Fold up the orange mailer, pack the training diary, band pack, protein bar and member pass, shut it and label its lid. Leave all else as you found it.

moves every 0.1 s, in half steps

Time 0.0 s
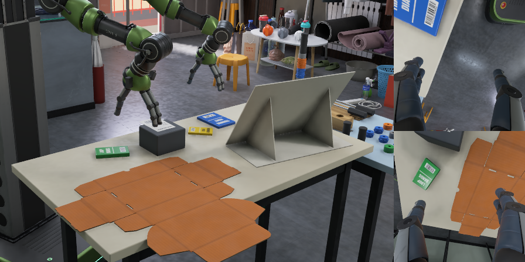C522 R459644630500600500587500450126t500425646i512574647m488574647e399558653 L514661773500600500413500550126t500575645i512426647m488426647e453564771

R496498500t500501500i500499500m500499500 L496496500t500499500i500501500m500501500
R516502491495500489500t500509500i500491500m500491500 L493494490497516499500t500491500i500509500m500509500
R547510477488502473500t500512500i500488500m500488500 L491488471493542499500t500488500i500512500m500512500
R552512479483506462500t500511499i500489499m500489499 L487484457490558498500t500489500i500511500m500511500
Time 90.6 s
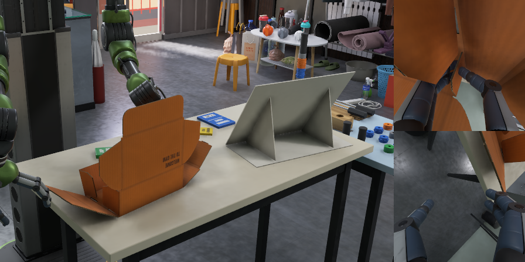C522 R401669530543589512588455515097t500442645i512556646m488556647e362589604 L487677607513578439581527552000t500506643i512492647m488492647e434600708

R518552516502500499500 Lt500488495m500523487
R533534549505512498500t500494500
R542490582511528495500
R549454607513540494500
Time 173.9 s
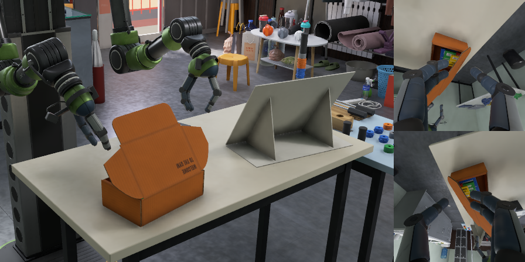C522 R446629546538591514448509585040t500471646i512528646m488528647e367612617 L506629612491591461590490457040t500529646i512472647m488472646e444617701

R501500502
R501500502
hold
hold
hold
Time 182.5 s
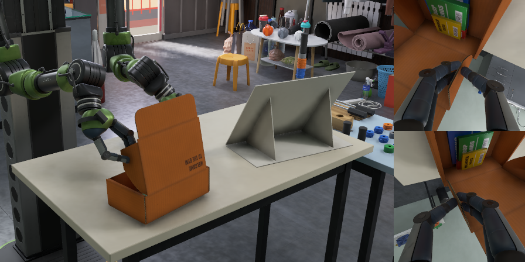C522 R461643556569570482556463574000t500489643i512502644m488508645e365616631 L497648596534560428571534562000t500510644i512495645m488494646e435619706

R503502512480504496500t500517492i500486492m500487494 L499508498481480502500t500481490i500517490m500515492
R506506519465506490500i500485492m500486494 L499518498466464502500t500480490
R496516530457510478500t500517491m500486493 L493526508462474489500
R482524537462512469500t500517492i500485491 L486528522470498472500m500516492
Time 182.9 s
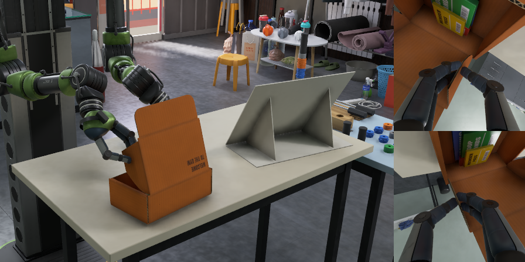C522 R461645559573560467557473577000t500490643i512502644m488507645e360618636 L497651596546547425562543565000t500509644i512496644m488493646e434619708

R479520531475508474500 L484522523483510473500
R487510519488504483500
hold
L500502500499502498500
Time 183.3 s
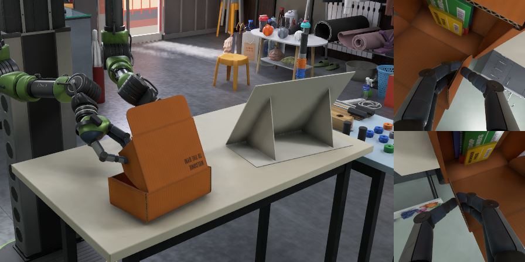C522 R459647562577550461557473578000t500490643i512502643m488507645e352619641 L495653598547538420569540560000t500509644i512496644m488494646e431619715

Lt500481491i500518490
hold
R500496504499502498500
R501496506504514494500 L496498502501506497500
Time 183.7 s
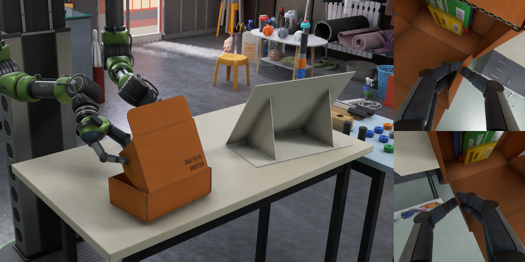C522 R459647562577550461557473577000t500490643i512502643m488507645e352619641 L495653598547538420569540560000t500510644i512496644m488494646e431619715

R504498509508528490500i500484491 L498498501505512496500
R506498508513538485500 L500498500506516493500
R507498510513538485500 L500498500504516494500
R503498507508526490500
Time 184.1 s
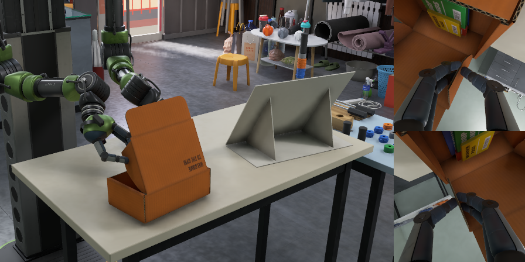C522 R460647563571548449569463562000t500489643i512502643m488507645e355619641 L495653598541539418575536555000t500510644i512496644m488494646e431619716

R502498505504514494500
Li500519489m500515492
hold
hold
R495508502496498495500t500516493i500483490 L498508505499508494500
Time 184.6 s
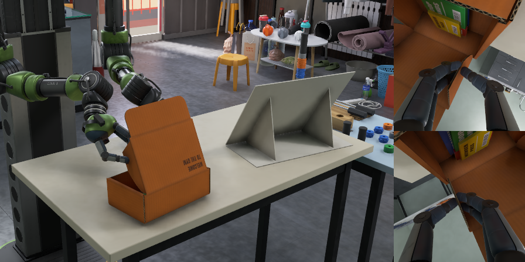C522 R460647563570547447571462559000t500489643i512502643m488507645e356618640 L495653598541539417576536554000t500510644i512496644m488494646e431619716

R486520504490496493500 L497520512498514486500
R476530509484490490500 L488530521495516478500
R465532516480486489500 L477532528491516476500
R453530523476484487500 L466530535488514475500
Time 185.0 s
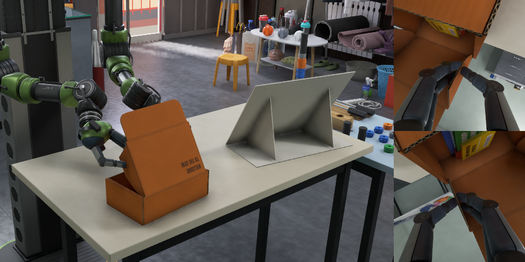C522 R457651564574540447567463565000t500489643i512501643m488507645e350619643 L494657600538533413583529547000t500510644i512496644m488494646e429619721

R447528528475484487500 L458528539488512475500
R447524528475486487500 L456524540488510475500t500482492i500520488
R451520529477488488500 L459520536490508478500
R464516523483490492500 L467514528491506484500
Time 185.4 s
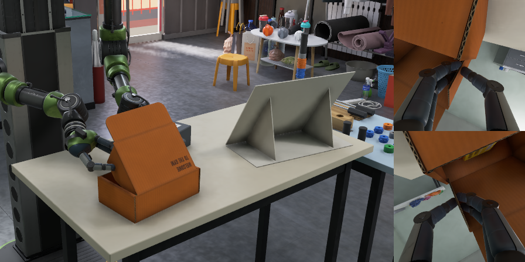C522 R449655568581527448558469575000t500489643i512501643m488507645e338619649 L487661607536522410590519541000t500510644i512496644m488494646e427618728

R474510516489492494500 L476510520493504490500
R486504508
Ri500482489m500487494 L495502504498502496500
hold
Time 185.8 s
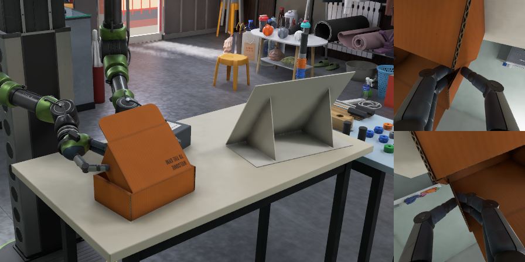C522 R446657570583523450555471578000t500489643i512501643m488507645e335618651 L484663609536518408591516539000t500510644i512496644m488494646e427618731

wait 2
Rt500512495i500486492m500490495 Li500521487
Rt500504499i500495498m500497499 L498498501
Rt500499500i500501500m500501500
Rt500498500i500502500m500502500
Rt500497500i500503500m500503500
Rt500497500i500504500m500504500
